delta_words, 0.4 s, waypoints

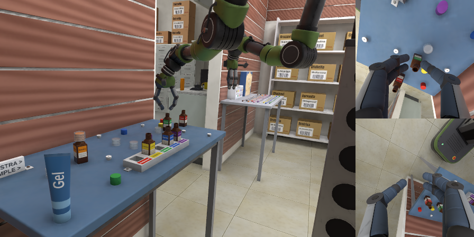R 290 93 1283, 0 100 -7, 4 -7 -100, 33, tips 0 -25 146, 12 24 146, -12 24 146. L -44 180 1061, 9 100 -1, -99 9 12, 23, tips 0 21 145, 12 -19 146, -12 -20 147. Base. Camera 1091, 1 22 98, 100 -4 0

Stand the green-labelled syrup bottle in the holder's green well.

R right 0 open 1t500500500i500500500m500500500 L left 1 down 12 away 38 cw 6 close 1t500500500i500500500m500500500 B500500500
